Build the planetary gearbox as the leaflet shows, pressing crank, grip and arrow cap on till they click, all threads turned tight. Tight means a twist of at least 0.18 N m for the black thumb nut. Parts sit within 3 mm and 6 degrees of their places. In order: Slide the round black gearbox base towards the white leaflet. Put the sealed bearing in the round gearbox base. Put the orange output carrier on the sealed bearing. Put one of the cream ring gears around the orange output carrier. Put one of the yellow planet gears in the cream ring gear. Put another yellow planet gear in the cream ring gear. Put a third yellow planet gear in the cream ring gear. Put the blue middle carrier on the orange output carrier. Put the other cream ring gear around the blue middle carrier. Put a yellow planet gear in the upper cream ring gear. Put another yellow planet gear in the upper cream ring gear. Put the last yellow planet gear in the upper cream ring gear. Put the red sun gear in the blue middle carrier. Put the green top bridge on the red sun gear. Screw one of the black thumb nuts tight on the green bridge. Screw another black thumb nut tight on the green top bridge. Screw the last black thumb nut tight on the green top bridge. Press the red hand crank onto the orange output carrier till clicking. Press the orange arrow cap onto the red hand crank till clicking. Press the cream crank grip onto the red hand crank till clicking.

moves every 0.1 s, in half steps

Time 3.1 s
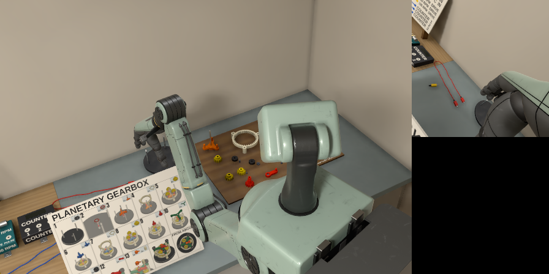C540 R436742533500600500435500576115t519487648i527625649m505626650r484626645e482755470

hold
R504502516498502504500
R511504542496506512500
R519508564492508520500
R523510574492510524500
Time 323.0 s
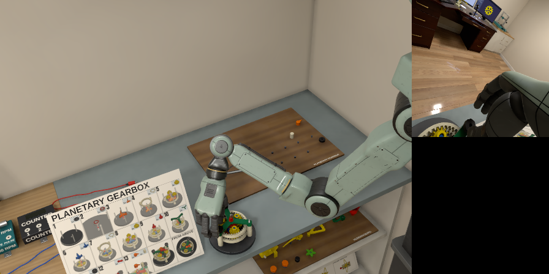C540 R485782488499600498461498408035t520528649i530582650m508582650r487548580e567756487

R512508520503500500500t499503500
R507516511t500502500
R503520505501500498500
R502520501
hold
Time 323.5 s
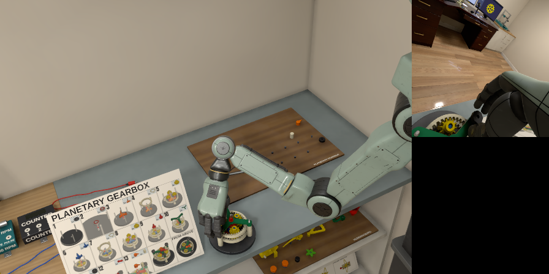C540 R487787490500600499461499408033t520530649i530582650m508582650r487548580e569757488

hold
hold
R500500500
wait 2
Rt500504500i500497500m500497500
Rt500507500i500494500m500494500
Ri500494500
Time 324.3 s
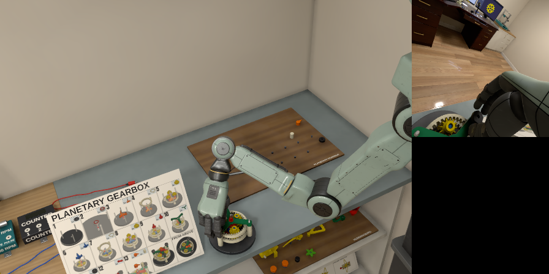C540 R487787490500600499461499408026t520533649i530579650m508579650r487548580e569757488

Rt500506500i500494500m500494500
Rt500506500i500494500m500494500
Rt500501499i500499499m500494499
Rt500507498i500496499m500497499
Rt501517495i499491497m500494497r500501497
Rt502521494i498489497m499492496r500500496
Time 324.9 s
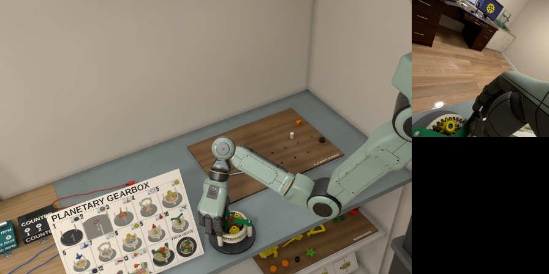C540 R487787490500600499461499408016t520538649i531573650m508573650r487549579e569757488

hold
Rr500500497
Rr500500497
Rt502520494m500492497r500500497
Rr500501497
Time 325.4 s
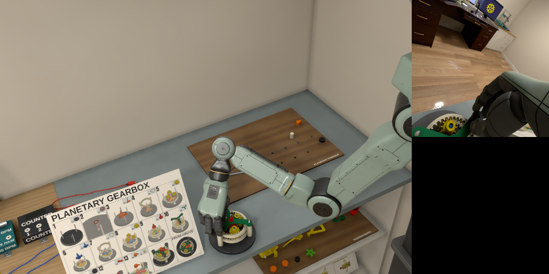C540 R487787490500600499461499408015t520539649i531573650m507572650r487548573e569757488

Rt502521493i498489496m500492496r500501497
R500500500500504500500m500491496r500501497
R500500500500516500500r500501497
R500500500500530500500t502522492
R501500498500536500500i498488496r500501498
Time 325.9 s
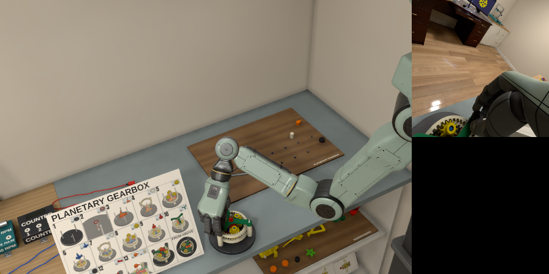C540 R487787490500600499450499413015t519539649i531573650m508572650r487550569e572759487

R501498498499536502500
R500498500500536500500
R500500500502536501500t503520494i498490497m500492497r500501500
R500500500502536501500t503519494
R500498500500536500500
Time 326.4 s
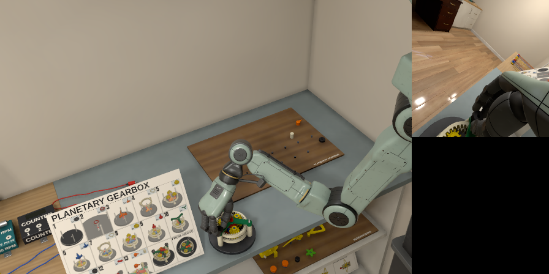C540 R487787490499600499423499436015t519539649i531573650m508572650r487552567e580763482

R498500499500536500500t503520494m500491496
R498500499500536500500
R501500498500536500500t502522493i498489496m499491496
R500500500502536501500t503523492i498488496
R500500500502536501500t503521493i498490496m499492496
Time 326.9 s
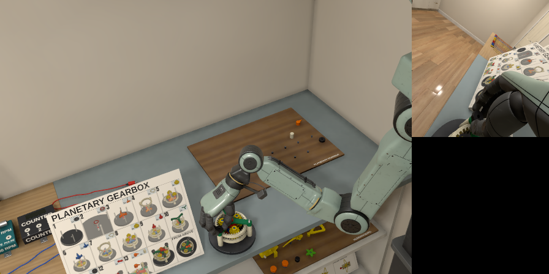C540 R487787490499600499406499466015t519539649i531573650m508572650r487552567e588766478

R500498500500534500500t503519494i498490497
R498498499500534500500t503522493i498489496m500491496
R498500499502536501500
R500498500502536501500t503523492
R498498499500536500500t503526491i498487496m500490496
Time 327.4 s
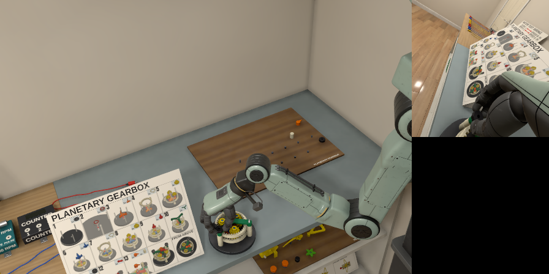C540 R487787490499600500400499500015t519539649i531573650m508572650r487552567e593767474

R498500499500536500500t504527490m500489495
R500498500500532500500
R498498499500518500500m499489495
Rt504523493i497489496m499490496
Rt504520494i497490497m499492497
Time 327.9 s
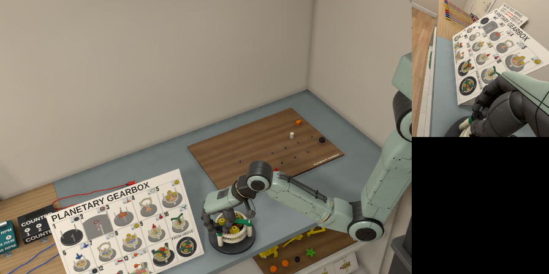C540 R487787490499600500403499522014t519539649i531572650m508572650r487552567e594767472

Rt504523492i497489496m500491496
R500500500500504500500t504525492i498488496m500490496
R500500500500516500500t505527490i498487495m500489495
R500498500500528500500m499489495
R498498499500534500500
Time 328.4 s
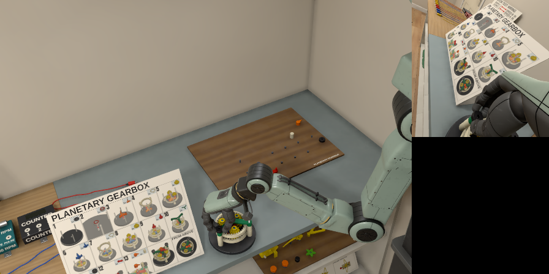C540 R487787490499600500406499534014t519539649i531572650m508572650r487552567e594767471

R498500499500536500500
R498498499500536500500
R497498500501536498500
R497498500501534498500
R498498499500534500500
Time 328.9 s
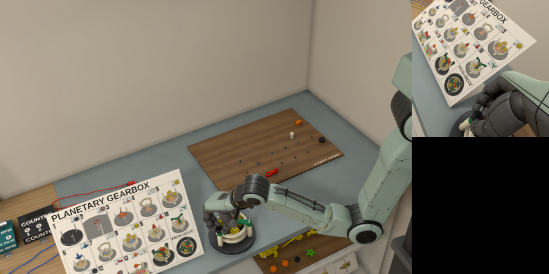C540 R487787489499600500423499563014t519539649i531572650m508572650r487552567e592767470

R497498500500536500500
R497498500500536500500
R498498499500534500500
R497498500501534498500
R497498500501536498500
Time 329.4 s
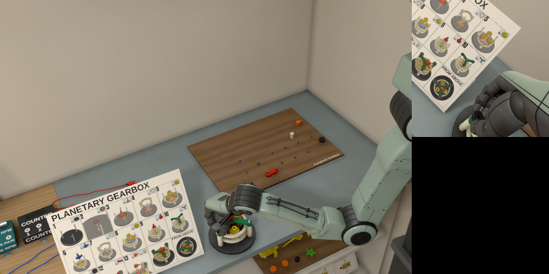C540 R487787489499600501448499585014t519539649i531572650m508572650r487552567e586766468

R499498502500536500500
R499498502500536500500
R499498502498536499500
R499498502498534499500
R499498502501532498500
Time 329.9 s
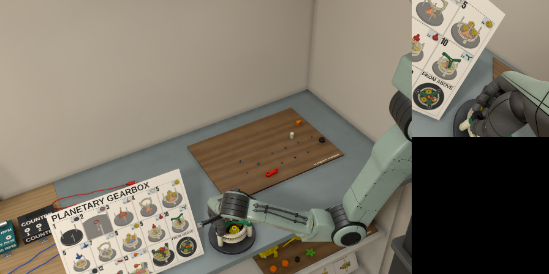C540 R487787489499600500479499598014t519539649i531572650m508572650r487552567e578763466

R499498502501520498500
hold
R499498502
hold
Rt504519494i498491497m500492497
Rt501506499i499497499m500498499
Rt500499500i500501500m500501500
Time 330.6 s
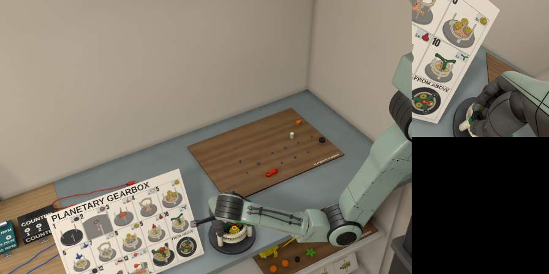C540 R487787489499600501488499599017t519537649i531573650m508573650r487552567e575762465

hold
Ri500501500m500501500
Rt501500500i500501500
Rt501498500i500503500m500503500
Rt501494499i500506500m500508499r500498504
Rt500493499i500507500m500510499r500497507
Rt500496500m500506500r500497508
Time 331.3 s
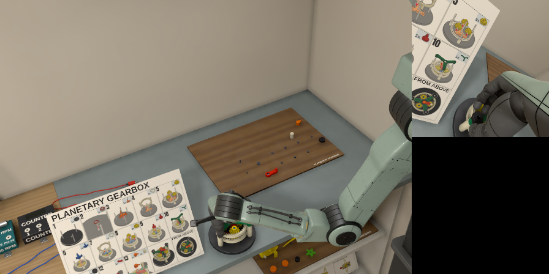C540 R487787489500600501488499599030t519531648i531580650m508581649r487550571e575762465

Rm500501500r500499507
Rr500500505
hold
hold
R502500501500484500500
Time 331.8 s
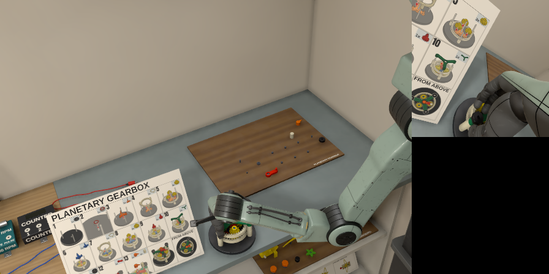C540 R487787489500600501488499599034t519530649i531582650m508582649r487549579e575762465

R502500501500468500500
R502500501500460500500
R501500498500452500500
R501500498499444502500
R502500501499440502500
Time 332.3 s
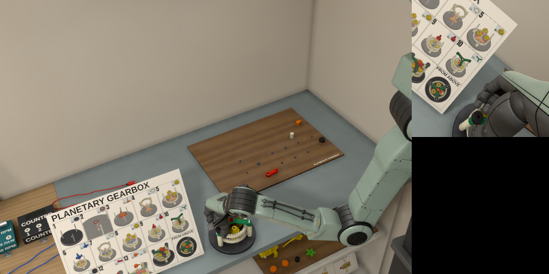C540 R487787489500600501449499586034t519530649i531582650m508582649r487549579e585765468

R502500501500434500500
R502500501500430500500
R502498501499430502500
R500498500499432502500
R500500500499432502500
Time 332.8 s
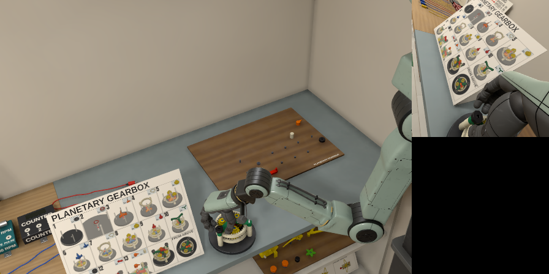C540 R487787489500600501407500537034t519530649i531582650m508582649r487549579e594767471

R500500503499432502500
R500500503499432502500
R499500502500432500500
R499502502500430500500
R499500502498428499500
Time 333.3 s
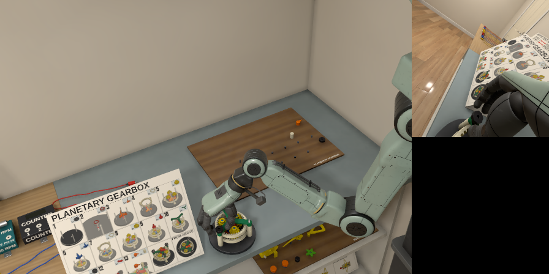C540 R487787490499600500404499472034t519530649i531582650m508582649r487549579e589766477

R500500503498428499500
R502500501498432499500
R500500500498438499500
R499500502500444500500
R499500502500450500500
